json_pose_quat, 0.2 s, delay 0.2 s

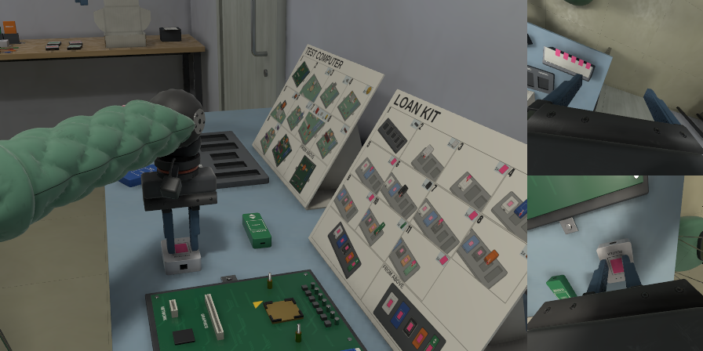R 531 -455 38, 0 0 -100, -99 16 0, 26. L 532 517 359, 0 0 -100, 0 100 0, 110. Camera 323 -1234 466, 38 85 -36, 91 -41 0
{"right": {"position": [0.531, -0.455, 0.038], "rotation": [0.000, 0.647, -0.763, 0.001], "gripper": 0.026}, "left": {"position": [0.532, 0.517, 0.359], "rotation": [0.001, 0.000, -1.000, 0.000], "gripper": 0.110}}

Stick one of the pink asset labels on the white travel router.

{"right": {"position": [0.532, -0.444, 0.039], "rotation": [0.000, 0.647, -0.762, 0.002]}, "left": {"position": [0.532, 0.517, 0.358]}}
